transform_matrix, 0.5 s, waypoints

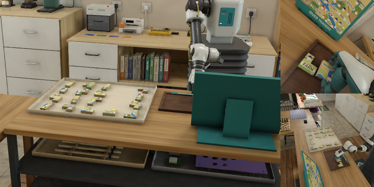R 599 -244 34, -1 0 -100, 97 -23 -1, 33, tips 15 14 112, 16 79 112, 6 45 63, -10 42 56, -22 42 51. Base. Camera 2340 -663 708, -93 7 -35, 6 100 3
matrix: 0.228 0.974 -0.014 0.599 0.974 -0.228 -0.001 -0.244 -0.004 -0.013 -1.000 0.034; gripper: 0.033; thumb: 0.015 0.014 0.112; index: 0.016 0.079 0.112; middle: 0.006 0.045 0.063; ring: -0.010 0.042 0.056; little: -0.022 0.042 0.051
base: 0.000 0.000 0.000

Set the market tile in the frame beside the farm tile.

matrix: 0.236 0.972 -0.015 0.598 0.972 -0.236 0.000 -0.246 -0.003 -0.014 -1.000 0.023; gripper: 0.017; thumb: 0.016 0.025 0.110; index: 0.017 0.068 0.109; ring: -0.011 0.043 0.056
